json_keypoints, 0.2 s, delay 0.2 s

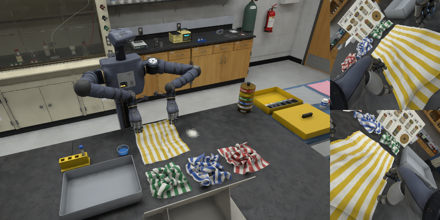R 423 -29 68, 0 0 -100, 100 -9 0, 52, tips 15 14 124, 21 81 125, 4 80 125, -13 80 122, -28 83 109. L 436 193 68, 0 0 -100, -95 33 0, 52, tips 15 -13 125, 21 -80 125, 4 -81 125, -13 -81 121, -28 -83 109. Base. Camera 1546 -295 899, -79 32 -52, 41 91 -5
{"right": {"points": [423.6, -28.9, 187.7, 387.5, -25.9, 67.8, 458.8, -32.3, 67.6], "thumb": [14.8, 13.8, 124.3], "index": [20.9, 80.6, 124.9], "middle": [3.7, 80.1, 125.1], "ring": [-12.8, 80.5, 121.7], "little": [-27.8, 83.0, 109.3]}, "left": {"points": [436.6, 193.1, 187.9, 402.3, 205.2, 68.0, 470.4, 181.6, 67.8], "thumb": [14.7, -13.1, 124.7], "index": [20.8, -79.8, 125.1], "middle": [4.1, -80.6, 125.3], "ring": [-12.7, -80.5, 121.2], "little": [-27.6, -82.7, 109.4]}, "base": [0.0, 0.0, 0.000]}

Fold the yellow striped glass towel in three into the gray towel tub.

{"right": {"points": [424.5, -29.1, 175.3, 388.3, -26.1, 55.4, 459.9, -32.4, 55.1], "thumb": [14.9, 13.5, 124.3], "index": [20.8, 80.8, 124.9], "middle": [3.8, 80.1, 125.1], "ring": [-12.7, 81.0, 121.7], "little": [-27.7, 83.0, 109.3]}, "left": {"points": [436.0, 193.4, 174.7, 401.7, 205.5, 54.8, 469.9, 181.9, 54.6], "thumb": [14.8, -12.9, 124.7], "index": [20.7, -80.0, 125.1], "ring": [-12.7, -80.7, 121.2], "little": [-27.4, -82.9, 109.3]}}
